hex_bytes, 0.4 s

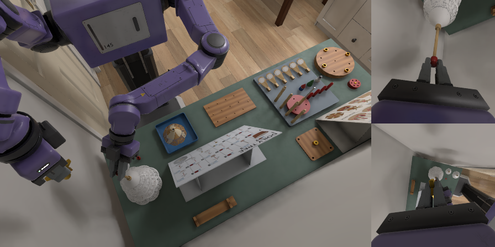R -266 385 70, -13 98 -15, -77 0 63, 10. L -242 626 102, -26 71 -66, 93 0 -38, 16. Camera 973, -5 92 39, 100 6 0

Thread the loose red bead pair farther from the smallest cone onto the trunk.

800800800800800800FF897E7F797E800800800FF4
